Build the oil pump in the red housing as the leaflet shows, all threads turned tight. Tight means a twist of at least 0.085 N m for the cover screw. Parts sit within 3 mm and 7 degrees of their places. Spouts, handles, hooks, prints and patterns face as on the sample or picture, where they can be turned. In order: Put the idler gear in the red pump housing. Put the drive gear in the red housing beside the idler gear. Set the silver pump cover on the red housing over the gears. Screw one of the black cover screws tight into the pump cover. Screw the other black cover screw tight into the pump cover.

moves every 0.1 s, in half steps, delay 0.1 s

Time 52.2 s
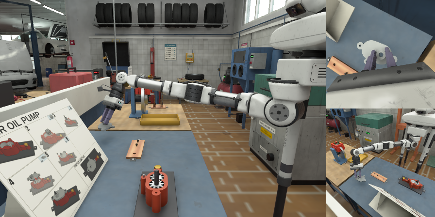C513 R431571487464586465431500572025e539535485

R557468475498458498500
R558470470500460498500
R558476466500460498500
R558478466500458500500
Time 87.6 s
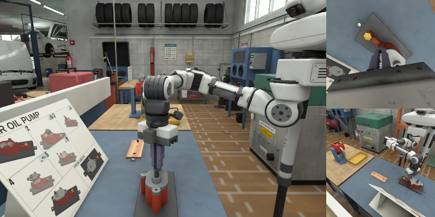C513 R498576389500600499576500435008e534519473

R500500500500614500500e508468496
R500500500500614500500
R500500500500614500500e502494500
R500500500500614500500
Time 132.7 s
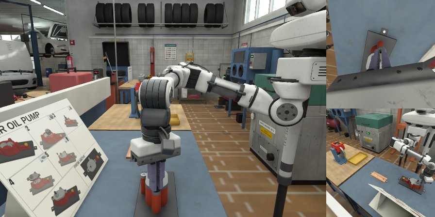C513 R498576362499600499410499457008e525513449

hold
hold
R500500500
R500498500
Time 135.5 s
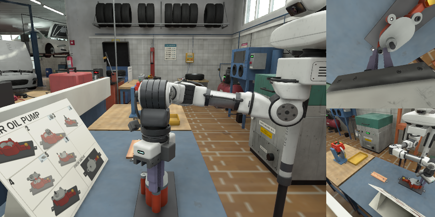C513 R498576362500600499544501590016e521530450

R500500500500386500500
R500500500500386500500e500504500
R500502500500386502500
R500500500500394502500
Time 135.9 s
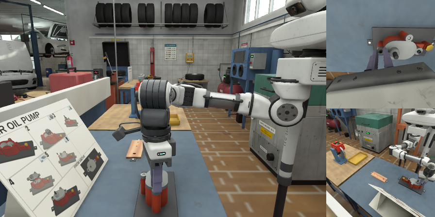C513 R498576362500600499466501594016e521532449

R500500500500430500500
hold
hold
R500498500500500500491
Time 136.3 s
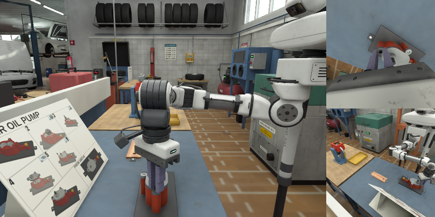C513 R498576362500600499431501573016e520534449

hold
hold
hold
hold
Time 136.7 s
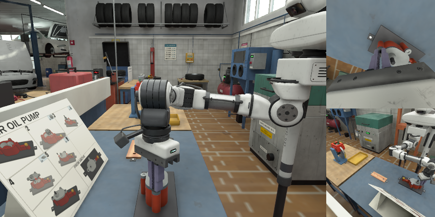C513 R498576362500600499431500572008e520534449

hold
R500502500500544500497e500492500
R500502500500590500500
R500502500500612500500e502484504
R500502500500614500500
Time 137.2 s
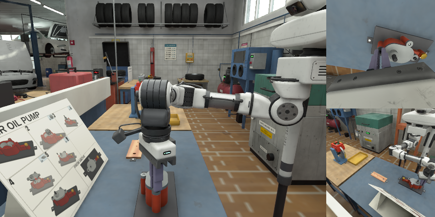C513 R498576362500600499464501593008e521533449

R500502500500614498500
R500502500500614498500e502490504
R500502500500614500500
R500502500500614500500e502486502
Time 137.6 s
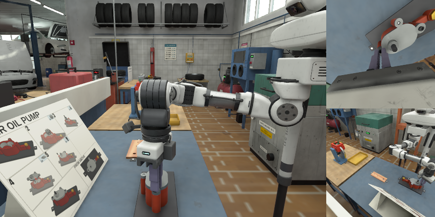C513 R498576362500600499542501591008e521531449

R500502500500614498500
R500502500500614498500e502486502
R500502500500614500500
R500502500500614500500e502486500
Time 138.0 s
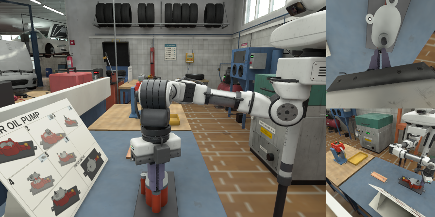C513 R498576362500600499595500532008e521528450

R500502500500614500500
R500502500500616498500e504482504
R500502500500616498500
R500502500500614500500e504480502
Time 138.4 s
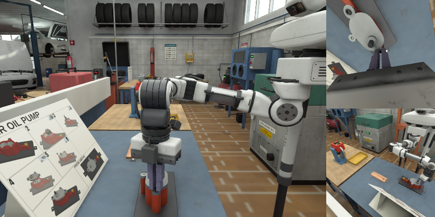C513 R498576362500600499589500453008e522525450

R500502500500614500500
R500502500500614500500e504480500
R500502500500614498500
R500502500500614498500e504480498
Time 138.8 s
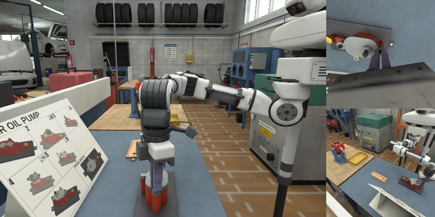C513 R498576362499600499528500404008e522522450

R500502500500614500500
R500502500500614500500e506476500
R500502500500614500500
R500502500500614500500e508474500
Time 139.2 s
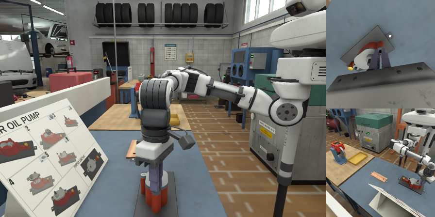C513 R498576362499600499450499413008e523517450

R500502500500614498500
R500500500498606498508e508474498
R500500500500570500500
hold
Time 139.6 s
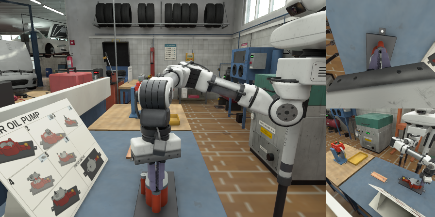C513 R498576362500600499404500471008e525512449

hold
hold
R500500500
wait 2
R500500500500456500500
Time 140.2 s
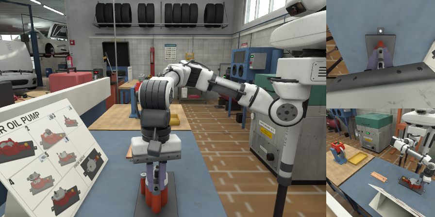C513 R498576362500600500403500476016e525511449

R500500500500410500500e494522504
R500500500500388500500
R500500500500386500500e494524504
R500500500500386500500
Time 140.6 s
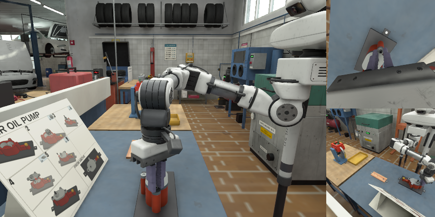C513 R498576362500600499433499426016e524515449

R500500500500386500500e494522502
R500500500500386500500
R500500500500386500500e496518500
R500502498500386500500
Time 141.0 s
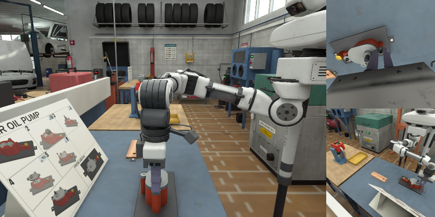C513 R498576362500600499507499400016e523520450

R500500500500386502500e496516498
R500500500500386502500
R500500500500386500500e498512502
R500502500500386500500
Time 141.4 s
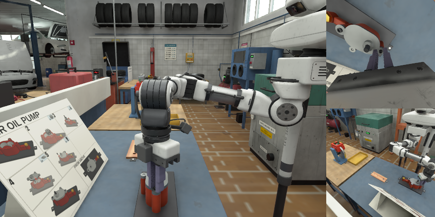C513 R498576362499600499577500436016e522524450

R500500500500386500500
R500500500500386500500e498514500
R500500500500386502500
R500500500500386502500
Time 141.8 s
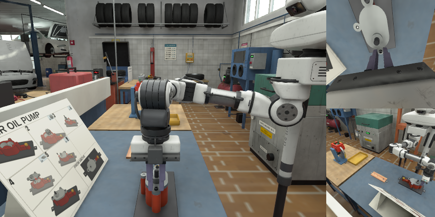C513 R498576362500600499599500511016e521527450

R500500500500386500500e498512498
R500500500500386500500
R500500500500386502500e498508496
R500500500500386502500
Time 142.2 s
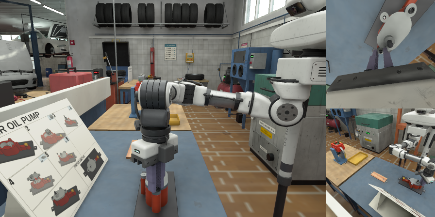C513 R498576362500600499561501579016e521530450

R500500500500386500500e498510496
R500502500500386500500
R500500500500386502500e500504500
R500500500500386502500
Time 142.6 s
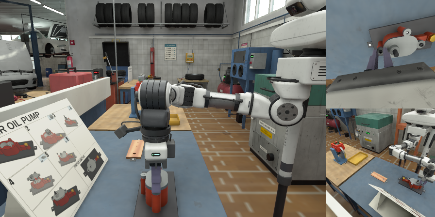C513 R498576362500600499485501599016e521532449

R500500500500394500500
R500500500500430500500e500502500
hold
hold
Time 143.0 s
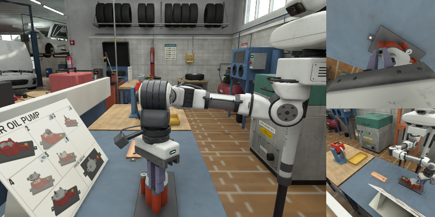C513 R498576362499600499431500573016e521534449

R500500500500500500484
hold
hold
hold
hold
